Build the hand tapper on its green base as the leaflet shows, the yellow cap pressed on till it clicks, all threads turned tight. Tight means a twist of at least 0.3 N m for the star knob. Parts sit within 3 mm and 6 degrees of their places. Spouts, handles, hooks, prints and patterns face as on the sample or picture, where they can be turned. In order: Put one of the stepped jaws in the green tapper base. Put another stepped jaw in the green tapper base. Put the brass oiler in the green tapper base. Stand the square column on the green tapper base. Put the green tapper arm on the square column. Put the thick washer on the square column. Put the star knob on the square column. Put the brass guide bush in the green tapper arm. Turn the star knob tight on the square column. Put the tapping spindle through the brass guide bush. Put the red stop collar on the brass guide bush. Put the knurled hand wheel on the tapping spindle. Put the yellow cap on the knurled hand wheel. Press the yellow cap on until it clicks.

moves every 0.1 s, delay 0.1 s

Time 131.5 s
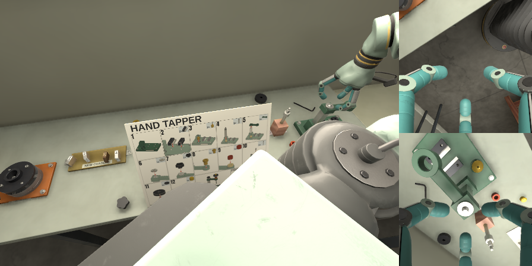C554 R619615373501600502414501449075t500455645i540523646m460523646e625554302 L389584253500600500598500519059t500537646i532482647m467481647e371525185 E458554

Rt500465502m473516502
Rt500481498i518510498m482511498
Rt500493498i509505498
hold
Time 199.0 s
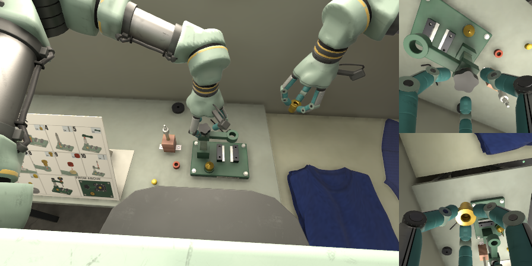C556 R567600346500600501432500427024t500480646i518510646m484509646e618528299 L503611336500600500446500416048t500532647i528484647m472484647e438525330 E503556

R432511485t500508497i490495495m509493495 L455483512t500495500
R429512485500501501500 L446499514500501500500t500498500i499501500m502501500
R429514485 L443515516t500492497i490506496m510506496
R432514485i491494496m511494495 L446524515t500499500i499501500m502501500
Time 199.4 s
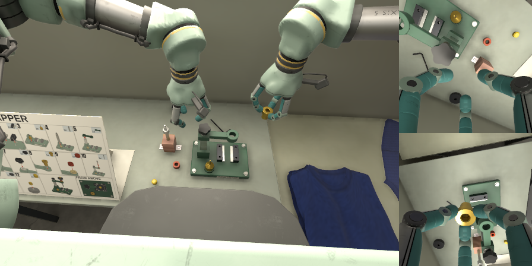C556 R545604342500600500431500427024t500480646i518510646m482509646e606531310 L488608341500600500445500416039t500527646i524486646m476486646e424523327 E503556

R440514486 L453527512t500494498i491505497m508504497
R451514488 L462525510t500503502i503498502m497498502
R467513492 L473519506i503498501
R480511494499500501500 L483513504
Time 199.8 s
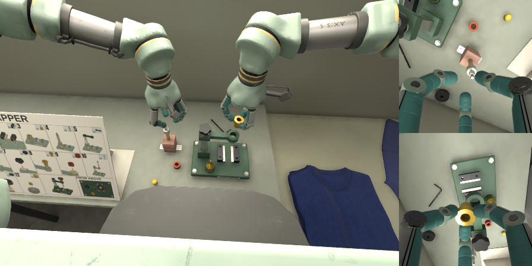C556 R527609338500600500431500427024t500480646i518510646m483509646e593535318 L474617345500600500445500416034t500526646i521488646m478487646e414528324 E503556

R492507496 L491506501t500501500
R498503498 L497502499500501501500
L500499499
hold
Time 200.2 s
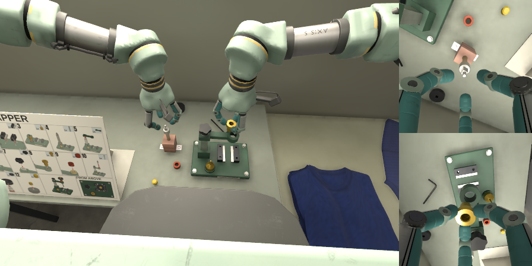C556 R524611337499600499431499427024t500480646i518510646m483509646e591537320 L472619345500600500445500417038t500527646i523487646m477486647e412529324 E503556

R500499498
hold
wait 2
R502499499e499497500 L502499499
hold
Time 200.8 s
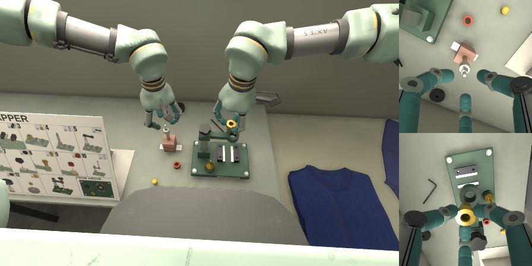C556 R524611337499600499431499427024t500480646i518510646m483509646e591537320 L472619345500600500444500417038t500527646i523487646m477486647e412529324 E503556

Ri492493496m511495495
hold
hold
R504500493501500499500 L500498498
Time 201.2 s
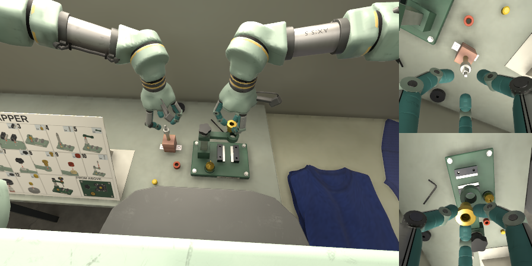C556 R525612337499600499431499427024t500480646i519510646m483510646e591536319 L472619346500600500444500417038t500527646i523487646m477486647e412529324 E503556

R508502488502500499500
R508504488
R506505492i490495495m510494495
R502505496
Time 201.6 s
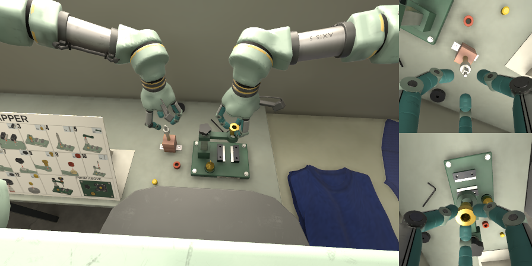C556 R527613334500600501431501427024t500480646i519510646m483510646e594536319 L472619345500600500444500417038t500527646i523487646m477486647e412529324 E503556

R501505498
R500506499
R500507499
R500510499
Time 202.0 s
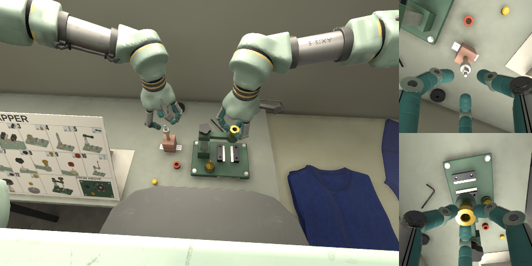C556 R527615334500600501431501427024t500480646i518510646m483509646e594538319 L472619345500600500444500417038t500527646i523487646m477486647e412529324 E503556

R500512499
R500512499
R500509499t500510496i490493496m511493495
R500506499t500511495i488492495m513493494
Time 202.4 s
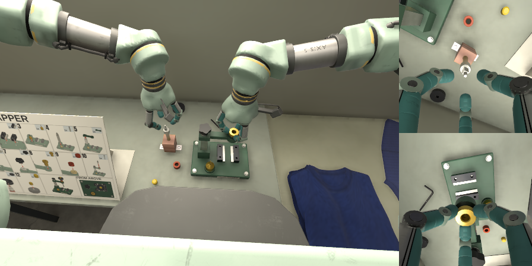C556 R527619334500600501431501427024t500480646i518510646m483509646e593540319 L472619346500600500444500417038t500527646i523487646m477486647e412529325 E503556

R500504499t500512495i487492494m514492493
R500502500i486492493
hold
R500500500
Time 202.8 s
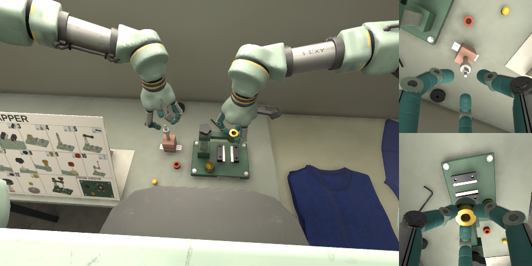C556 R527620335500600501431501427024t500480646i519510646m484509646e593541320 L472619346500600500444500417038t500527646i523487646m477486647e412529325 E503556

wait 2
Rt500506498i493496497m507496497
Rt500499500i499500500m500499500
Rt500498500i501501500m499501500
Rt500497500i502501500m497501500
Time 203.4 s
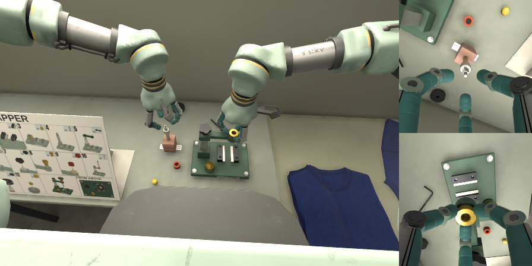C556 R527620335500600501431500427027t500478647i520511646m483510646e593541320 L472619346500600500444500417038t500527646i523487646m477486647e412529325 E503556

Rt500497500i503502500m496502500
Rt500494500i505503500m492505500
Ri505504500m491505501
Ri503502500m491505501
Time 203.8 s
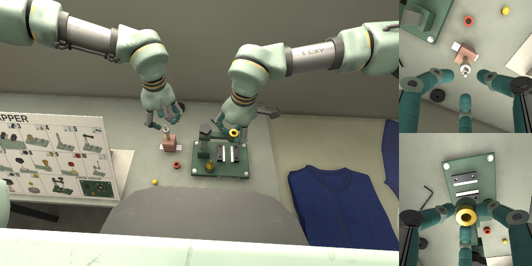C556 R527620335500600501431500427037t500473646i524513646m478512645e593541319 L472619345500600500444500417038t500527646i523487646m477486647e412529324 E503556

Ri501501500m492504501
Rm494504501
hold
Rm497502501
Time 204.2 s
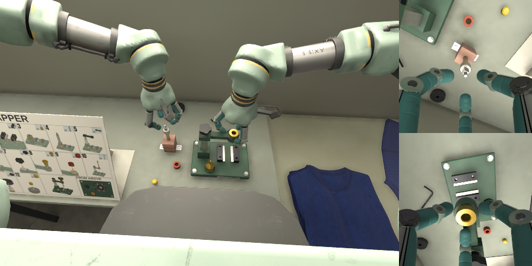C556 R527620335499600501431500427043t500472646i525514646m473516646e593541319 L472619345500600500444500417038t500527646i523487646m477486647e412529325 E503556

Rm497502502
Rm498501502
hold
Rm499501501
Rm499501501
R500496499m499500501
R500492498t500504500i497498500m502498501
R500488498t500512500i490494500m510494500
R500486498i490494500m512493499
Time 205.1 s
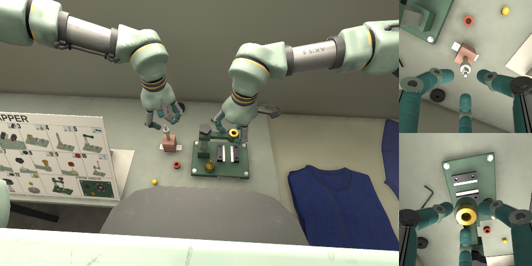C556 R527619335500600501431500427040t500474646i524514646m474515648e593540319 L472619345500600500444500417038t500527646i523487646m477486647e412529324 E503556

Rt500512500i489494500m513493499
Rt500504499i495497498m506497498
Rt500514493i483490490m518490490
R500500499t500502499i497498499m503498499
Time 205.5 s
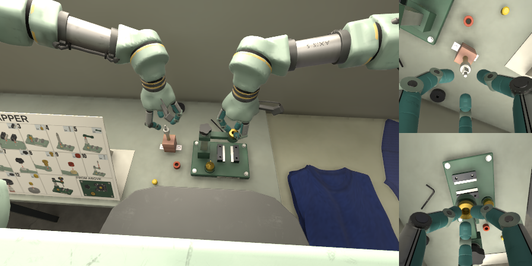C556 R527616335500600501431501427013t500486646i513507646m487508646e594539319 L472619345500600500444500417038t500527646i523487646m477486647e412529325 E503556

Rt500512495i485492492m515491492
R500501498t500496503i505503504m496503504
Rt500501500i498499500m502499500
R500500498t500498501i501501501m499501501
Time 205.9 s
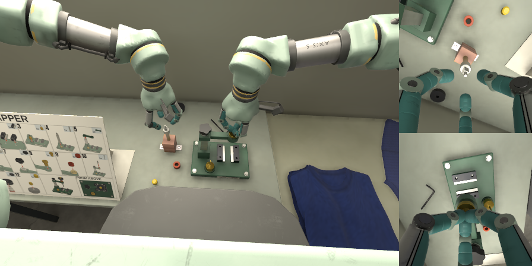C556 R527616335500600501431501427002t500491645i508504644m493504644e593539319 L472619345500600500444500417038t500527646i523487646m477486647e412529324 E503556

R500500499t500501500i499500500m502499500
R500500499t500497502i503502502m496502502
R500502499
R500503499i503502502
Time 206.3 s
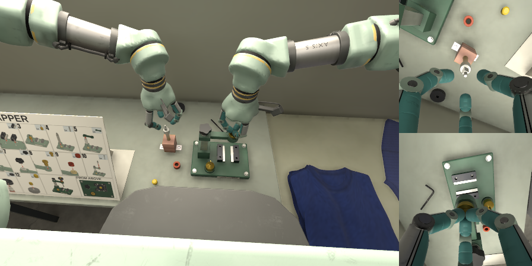C556 R527617335500600501431501427006t500489646i509505645m491505646e593539319 L472619345500600500444500417038t500527646i523487646m477486647e412529324 E503556

R500504499
R500505499
R500507499499500500500m499501501
R500508499t500498501
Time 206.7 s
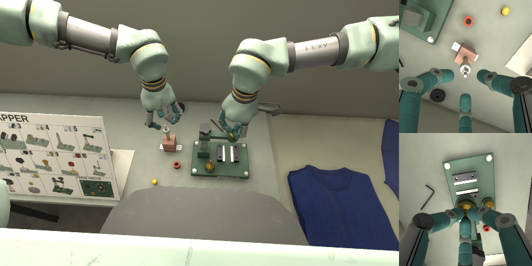C556 R527617335500600501431501427007t500489646i510505646m490506646e593540320 L472619346500600500444500417038t500527646i523487646m477486647e412529325 E503556

hold
R500509498i502501502m498501502
Ri502502502
hold
Rt500497502m497502502
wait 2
R500502499t500487502i511508502m488508502 L500497500
R500495498t500476502i520514502m478513502 L500496500
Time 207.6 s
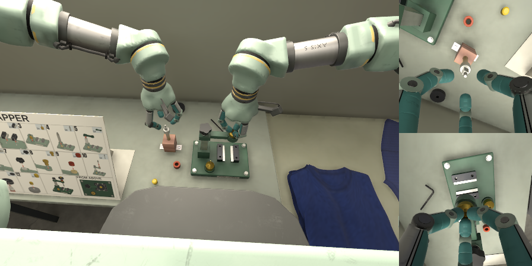C556 R527617335500600501431500427007t500488646i510505646m490506646e593540320 L472619346500600500444500417038t500527646i523487646m477486647e413529325 E503556

R500486499t500473501i523515501m475515501 L500497500
R500478498t500487500i521513501m488507500 L500500498
R501476498t500501499i504502499m499500499 L500501497
R501482497t500506500i496497500m505497500
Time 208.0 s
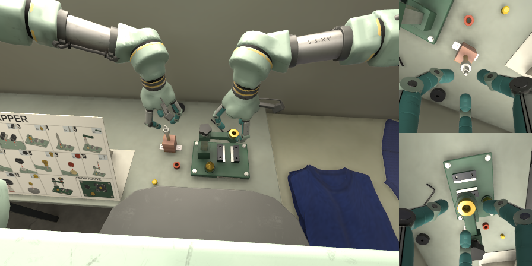C556 R527612334500600500431500427056t500465647i533520647m470517647e594536318 L472619345500600500444500417038t500527646i523487646m477486647e412529324 E503556

R500489498i493495500
Rt500502500
R500498499
hold
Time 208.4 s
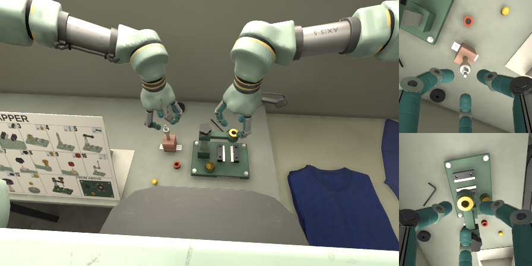C556 R527610335500600500431500427044t500470647i526515647m474515647e594535318 L472619346500600500444500417038t500527646i523487646m477486647e412529325 E503556

hold
hold
L501516498
L501533498501500499500
